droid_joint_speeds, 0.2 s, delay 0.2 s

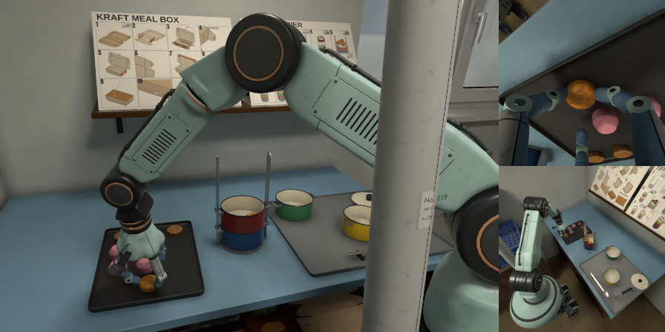R joints -51 50 85 -24 43 40, 374 430 31, 14 -10 -98, 87 48 8, 61, tips 0 -29 147, 23 14 147, -51 30 148. Torso joints 281. Base. Camera -277 431 545, 88 -31 -37, -32 -95 3

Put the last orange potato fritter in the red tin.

[-0.01, -0.02, 0.00, 0.01, 0.02, 0.00, 0.66, 0.000, 0.013, -0.003, -0.005, -0.004, -0.002, 0.000, 0.000, 0.000, 0.000, 0.000, 0.000, 0.00]
